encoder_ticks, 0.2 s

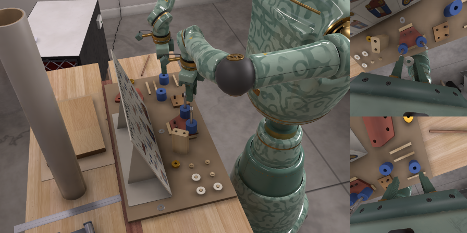R joints 90 67 -113 117 -126 81 -135, 367 -325 114, -1 0 -100, -26 -97 1, 52. L joints 94 2 -105 98 116 -91 83, 352 -56 175, 0 1 -100, -65 -76 -1, 27. Torso joints 441. Base. Camera 679 791 959, -21 -68 -70, -94 33 -3
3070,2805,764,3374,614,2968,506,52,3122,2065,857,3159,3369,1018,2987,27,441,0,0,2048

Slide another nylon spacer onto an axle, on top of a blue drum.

3070,2805,764,3375,614,2967,506,52,3111,1972,868,3047,3388,1012,2972,0,441,0,0,2048
